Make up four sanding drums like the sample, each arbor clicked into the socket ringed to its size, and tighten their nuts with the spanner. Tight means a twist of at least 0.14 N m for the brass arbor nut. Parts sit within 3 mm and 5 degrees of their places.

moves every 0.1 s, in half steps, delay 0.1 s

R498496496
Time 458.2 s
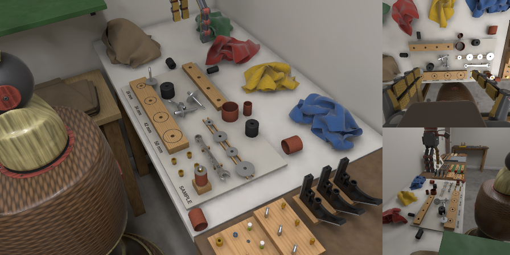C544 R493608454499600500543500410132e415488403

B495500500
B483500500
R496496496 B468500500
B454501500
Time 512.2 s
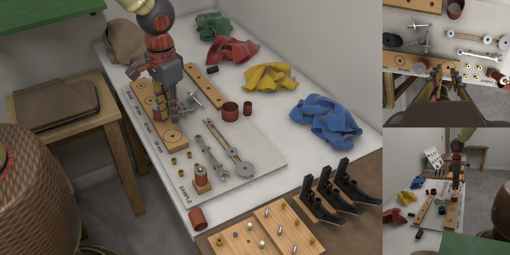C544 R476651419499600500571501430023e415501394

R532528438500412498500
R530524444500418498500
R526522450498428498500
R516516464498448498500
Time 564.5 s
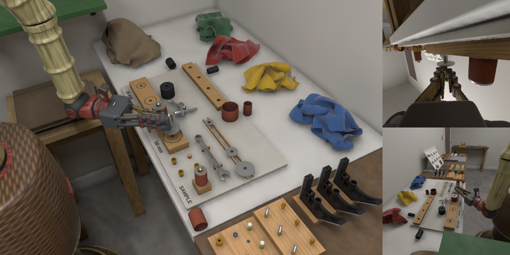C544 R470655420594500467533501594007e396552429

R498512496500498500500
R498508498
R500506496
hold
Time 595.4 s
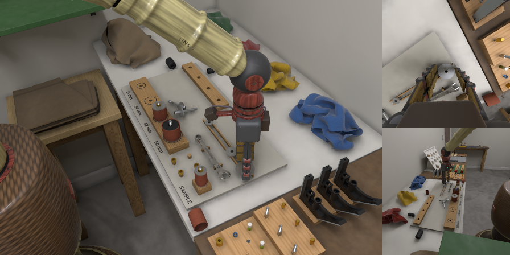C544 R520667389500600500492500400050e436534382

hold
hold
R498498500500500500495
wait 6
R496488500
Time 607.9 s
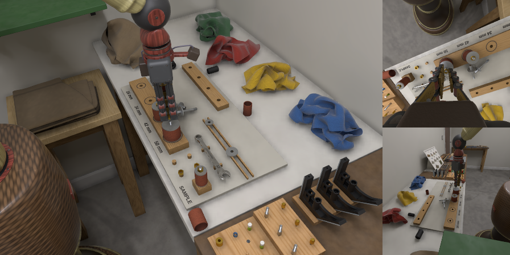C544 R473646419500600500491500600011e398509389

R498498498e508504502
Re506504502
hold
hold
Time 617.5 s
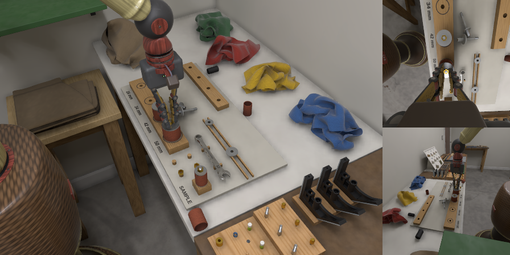C544 R473651419499600500595501531012e403508391

R498498498502612500500
R498498498502612500500
R498498498500612500500
R498498498500612502500
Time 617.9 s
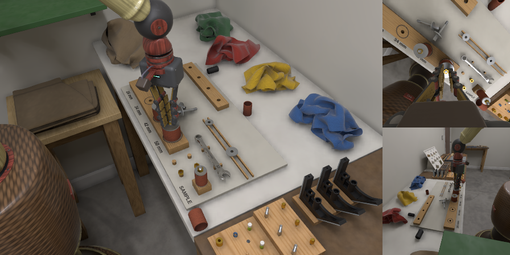C544 R473651419500600500582500443012e404508391

R498498498502614502500
R498498498502614500500
R498498498500612500500
R498498498500612500500
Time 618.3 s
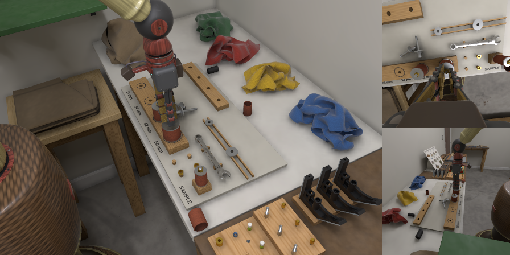C544 R473651419499600500513500401012e404507391

R498498498500612500500
R498498498500612500500
R498498498502612500500
R498498498502612500500
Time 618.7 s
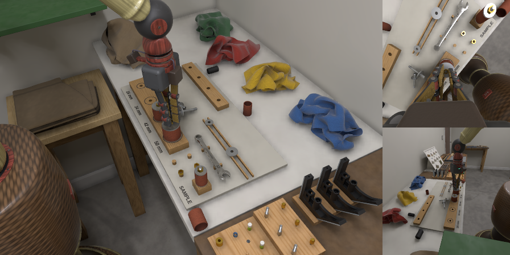C544 R473651419499600500444500417012e404507391

R498498498500612500500
R500498498500612500500
R500498498500612500500
R500498498500612500500
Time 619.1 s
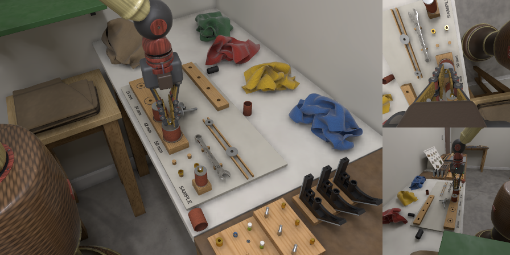C544 R473651419500600500401500485012e404507391

R500498498500612500500
R500498498502610500500
R500498498502598500500
R498498498500578500508
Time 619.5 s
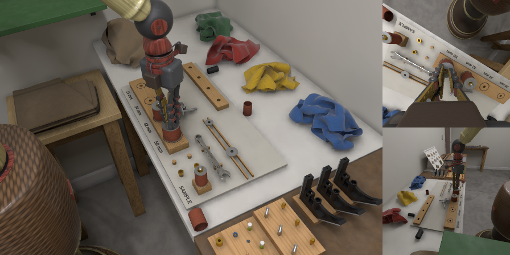C544 R473651419499600500421499561012e404507392

R498498498500544500500
hold
R498498498500502500500
hold
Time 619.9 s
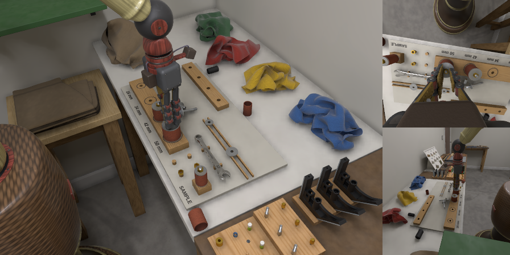C544 R473651419499600500441499581020e405507392

R500496498
Re496508500
hold
hold
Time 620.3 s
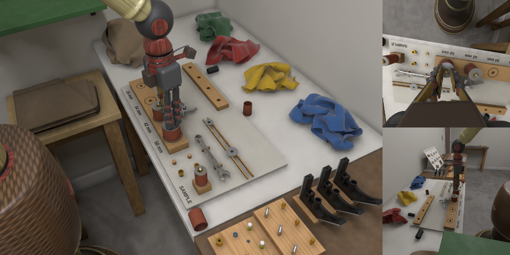C544 R473651419499600500441500581020e404507391

hold
hold
R498498498500454500500
R498496498500408500500
R498496498500390498500
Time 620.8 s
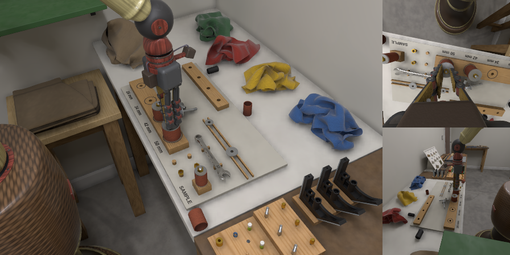C544 R473651419499600500431499573020e404507391

R498496498500388498500
R498498498500388500500
R500498498500388500500
R500498498500388500500
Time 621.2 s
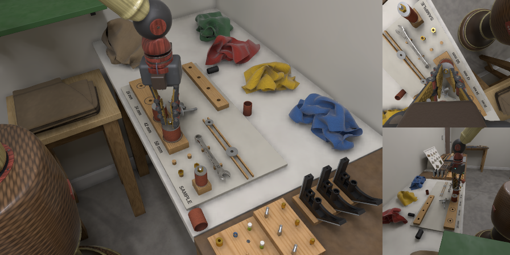C544 R473651419500600500401500489020e404507391

R498496498500388500500
R498496498500388500500
R498496498500386500500
R498498496500386500500
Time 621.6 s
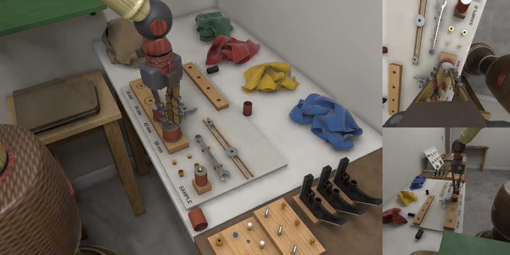C544 R473651419500600500433500426020e404507391

R500498496500388500500
R500498498500388500500
R498496498500388500500
R498496498500388500500
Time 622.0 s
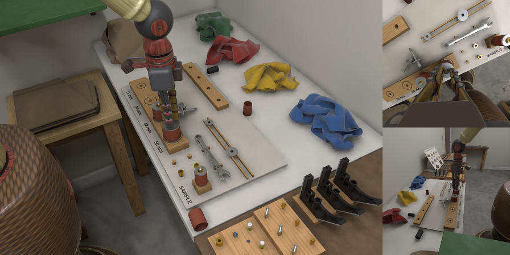C544 R473651419499600500520501402020e405507391

R498496498500388500500
R498498498500388500500
R500498498500388498500
R500498498500388498500
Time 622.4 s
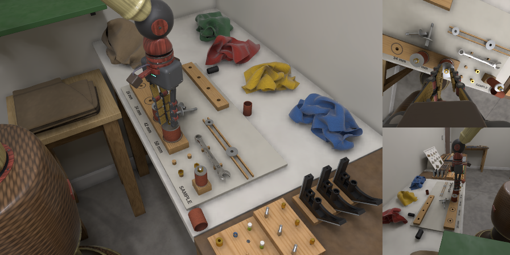C544 R473651419499600500585501448020e405507392

R498496498500388500500
R498496498500388500500
R498496498500388500500
R498498498500388500500
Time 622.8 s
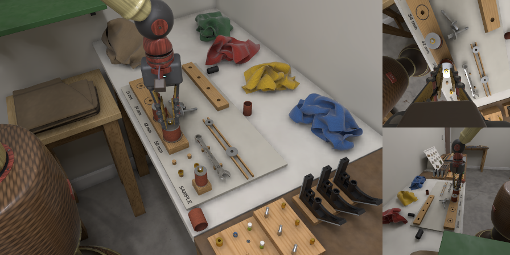C544 R473651419499600500596501528020e405507392

R498498498500390500500
R500498498500404498500
R500496498500422498490
R498496498500454500500
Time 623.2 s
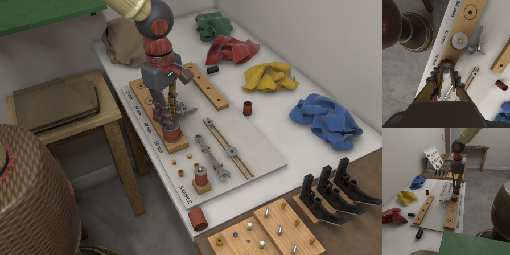C544 R473651419499600500558501582020e405507392

hold
hold
hold
hold
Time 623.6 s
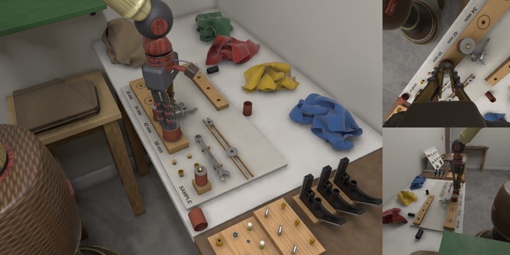C544 R473651419499600500540501592013e405507392

hold
R498498498500500500497
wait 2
R498498498500546500500
R498498496502592500500
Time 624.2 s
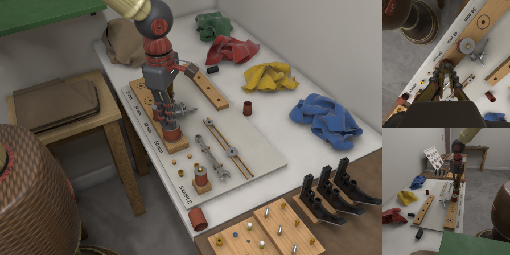C544 R473651419499600500540501592012e405507392

R498498496502612500500
R498498498500612500500
R498498498500612502500
R498498498500612502500
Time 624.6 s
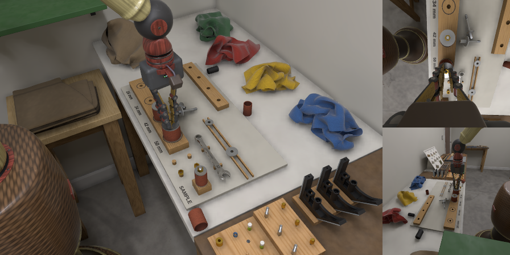C544 R473651419500600500595500531012e405506392

R498498498500612500500
R498498498500612500500
R498498498502614500500
R498498498502614500500
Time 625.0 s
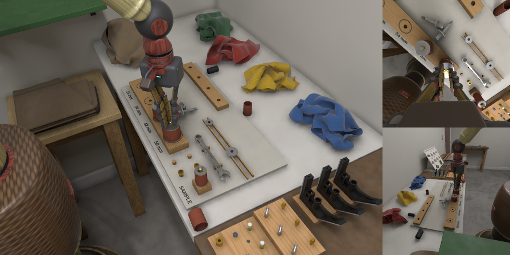C544 R473651419499600500592500461012e405506392

R498498498500612500500
R498498498500612502500
R498498498502612502500
R498498498502612500500
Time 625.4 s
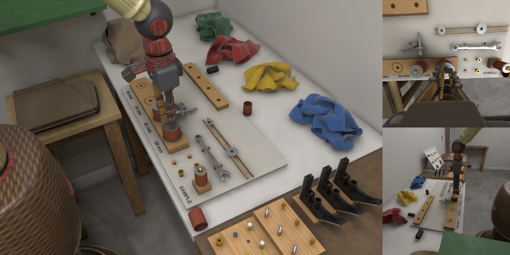C544 R473651419499600500533500406012e405506392

R498498498500612500500
R498498500500612500500
R498498500500612500500
R498498498500612500500
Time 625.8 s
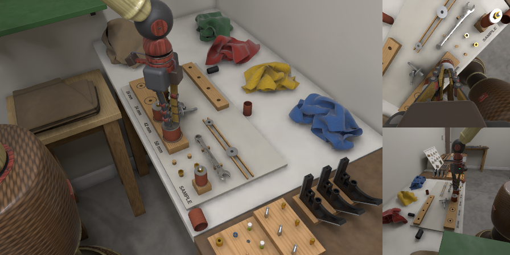C544 R473651419499600500453500412012e405506392

R498498498502612500500
R500498498502612500500
R500498498500614500500
R500498498500614500500
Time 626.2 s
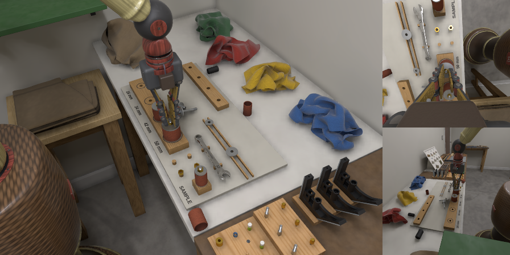C544 R473651419499600500401499485012e405506392

R500498498500612500500
R500498498500610500500
R500498498500596500500
R498498498500576500508
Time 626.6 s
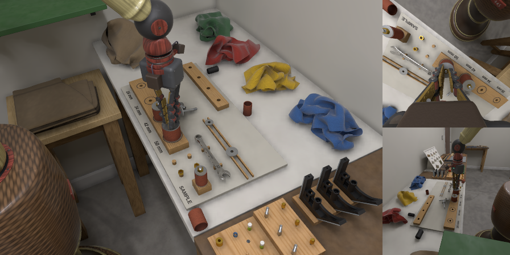C544 R473651419499600500416499554012e406506392

R498498498500544500500
R498498498500516500500
Re488518494
Re488518494
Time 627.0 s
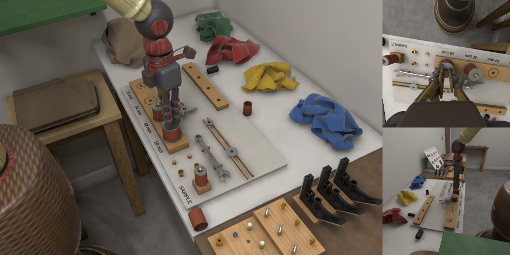C544 R473651419499600500441500581014e405507392

hold
hold
hold
R500496498500454500500
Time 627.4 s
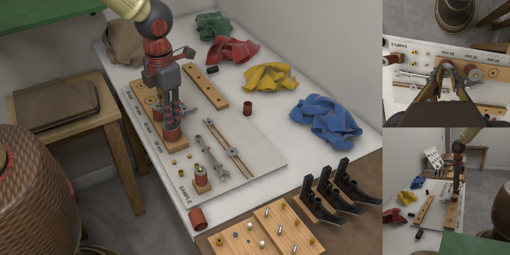C544 R473651419499600500441500581020e404507392

R500496498500408500500
R498498498500390500500
R498498498502388500500
R498496498502388500500
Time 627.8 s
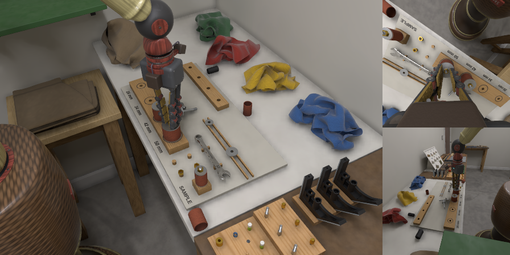C544 R473652419499600500405499530020e405507392

R498496496500388498500
R498498496500388498500
R498498498500386500500
R500498498500388500500
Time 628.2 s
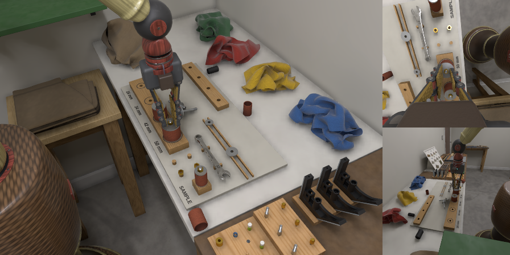C544 R473651419500600500413500450020e404507391

R500498498500388500500
R498496498500388500500
R498496498500388500500
R498496498500388500500
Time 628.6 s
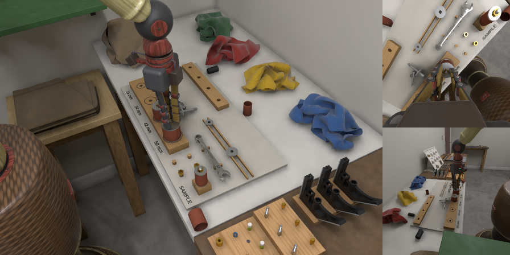C544 R473651419499600500468500405020e405507392

R500498498500388500500
R500498498500386500500
R500496498500386498500
R498496498500388498500
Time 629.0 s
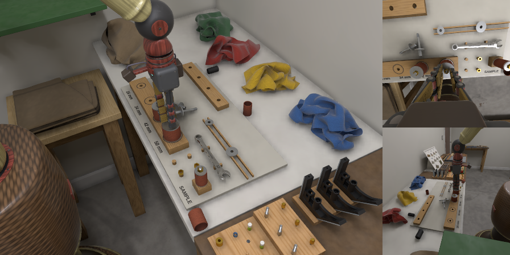C544 R473652419499600500549501413020e405507392

R498496498500388500500
R498498498500388500500
R500498498500388500500
R498498498500388500500
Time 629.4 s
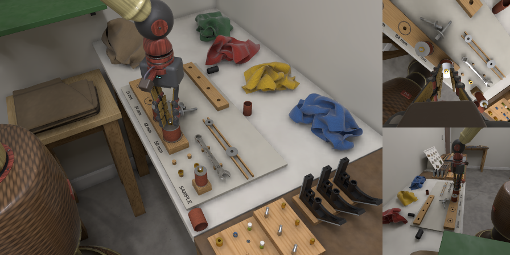C544 R473651419499600500597501477020e405507392

R498496498500388500500
R498496498500388498500
R498498498500390498500
R498498498500404500500
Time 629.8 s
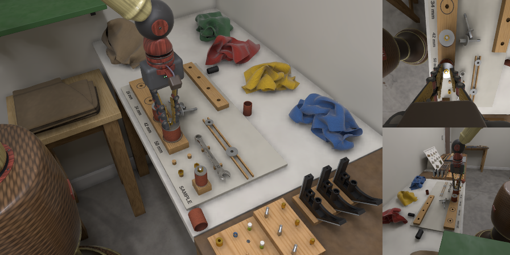C544 R473651419499600500577500564020e405507392

R500498498500424500490
R500496498500456500500
R498496498500484500500
hold
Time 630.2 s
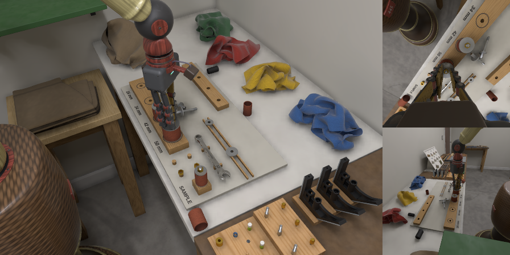C544 R473651419499600500540501592020e405507392

hold
hold
hold
R498498498500500500497
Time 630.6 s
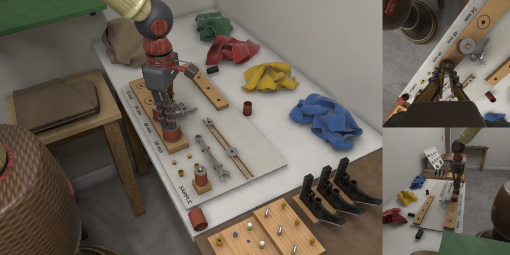C544 R473651419499600500540501592012e405507392

hold
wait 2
R498498496500546500500
R498498496500592500500
R498498498500612500500
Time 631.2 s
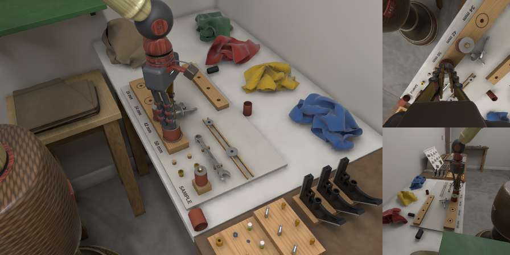C544 R473651419499600500551501586012e405507392

R498498498500612500500
R498498498502612500500
R498498498502612500500
R498498498500612500500
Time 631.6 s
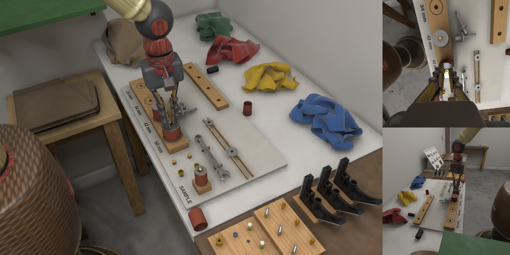C544 R473651419499600500599500511012e405506392

R498498498500612502500
R498498498500614502500
R498498498500614500500
R498498498500612500500
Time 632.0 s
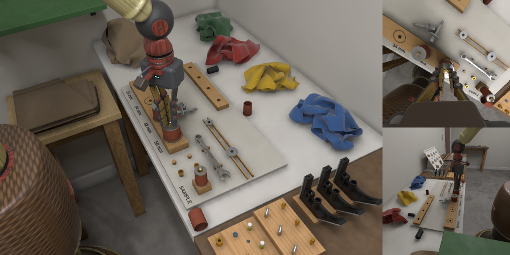C544 R473651419499600500582501442012e406506392

R498498498502612500500
R498498498502612500500
R498498498500612500500
R498498500500612500500
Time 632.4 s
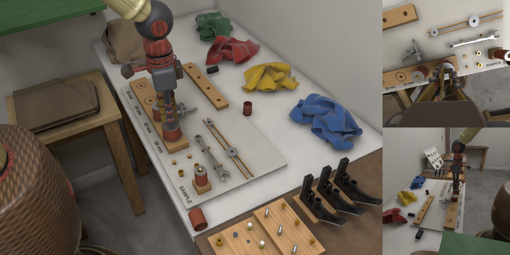C544 R473651419499600500513501401012e405506392

R498498498500612500500
R498498498502612500500
R498498498502612500500
R498498498500614500500
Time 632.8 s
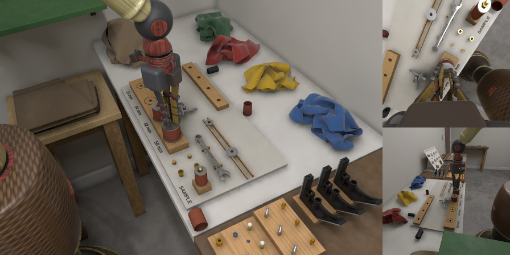C544 R473651419499600500436500423012e405506392

R500498498500612500500
R500498498500612500500
R500498498502612500500
R500498498502612500500
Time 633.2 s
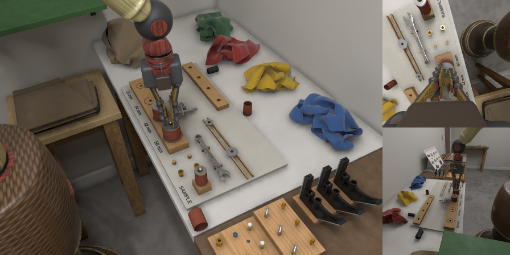C544 R473652419499600500400499496012e406506392

R500498498500610500500
R500498498500596500500
R498498498500578500508
R498498498500546500500
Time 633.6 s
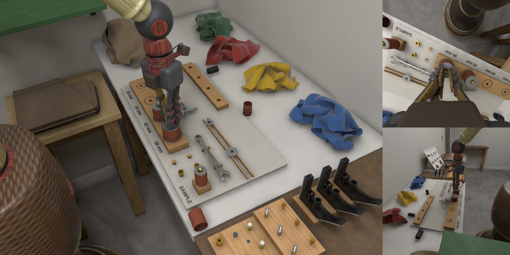C544 R473652419499600500426499567012e406506392

hold
hold
hold
hold
